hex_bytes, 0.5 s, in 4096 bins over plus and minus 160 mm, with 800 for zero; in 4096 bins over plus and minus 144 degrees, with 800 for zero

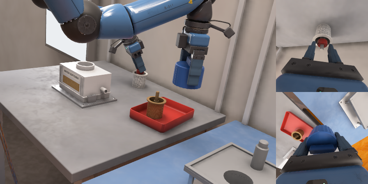R 170 242 815, 0 100 0, 14 0 -99, 83. L 54 372 1294, 44 88 15, -32 0 95, 42. Base. Camera 461, 4 35 93, 99 -12 0

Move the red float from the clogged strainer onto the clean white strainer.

8008008008008008004167DF7FB7B18008008008D8800800800
